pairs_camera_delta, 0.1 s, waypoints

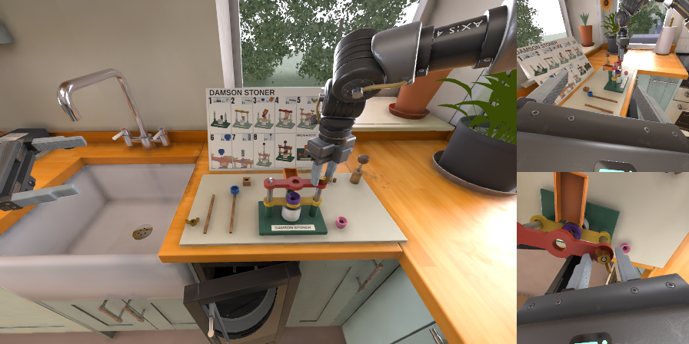R 172 15 508, 1 79 62, 88 -30 37, 40. L -346 -16 350, 91 -20 37, 38 77 -52, 110. Base. Camera 510, 0 -79 -62

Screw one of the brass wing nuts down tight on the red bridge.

R: position x=+1 y=+0 z=+1 rotation rx=+0.1 ry=-2.3 rz=-1.9 grip=-27 | L: position x=+0 y=+0 z=+0 | base forward=+0 left=+0 turn_left=+0.0
